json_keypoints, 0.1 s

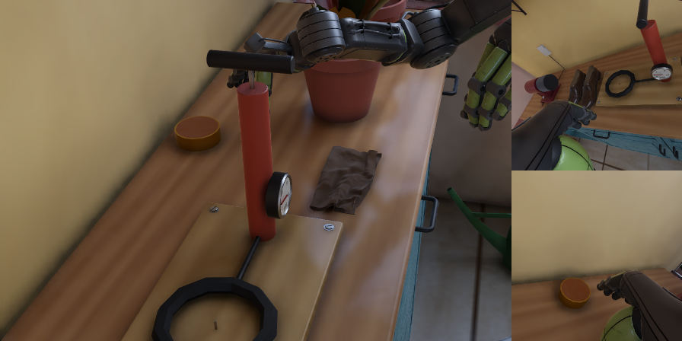R 587 -408 142, 29 -19 -94, 9 -97 22, 96, tips 15 -12 123, 21 106 124, 4 106 125, -12 106 122, -28 102 104. L 412 52 320, 0 0 -100, -100 0 0, 96, tips 15 12 123, 21 -106 124, 4 -106 125, -13 -107 122, -28 -104 102. Camera 910 589 700, -26 -79 -56, -93 35 -6
{"right": {"points": [551.8, -385.6, 254.2, 581.5, -351.7, 128.8, 591.9, -464.3, 154.4], "thumb": [15.0, -11.9, 123.0], "index": [21.1, 105.8, 124.2], "middle": [4.1, 106.0, 125.4], "ring": [-12.5, 106.3, 121.9], "little": [-27.7, 101.8, 103.6]}, "left": {"points": [411.9, 51.8, 440.0, 353.7, 52.0, 320.1, 469.7, 51.9, 319.9], "thumb": [15.0, 12.0, 123.1], "index": [21.1, -105.6, 124.2], "middle": [4.0, -106.2, 125.3], "ring": [-12.6, -106.9, 121.5], "little": [-28.2, -104.4, 102.2]}}

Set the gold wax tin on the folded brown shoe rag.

{"right": {"points": [569.5, -440.9, 250.8, 601.1, -394.2, 130.0, 605.6, -509.5, 142.4], "thumb": [15.1, -12.2, 123.5], "index": [21.1, 106.0, 124.1], "middle": [4.2, 106.2, 125.4], "ring": [-12.4, 106.5, 121.9], "little": [-28.3, 104.7, 101.8]}, "left": {"points": [411.9, 51.6, 440.1, 353.6, 51.9, 320.3, 469.6, 51.9, 320.0]}}
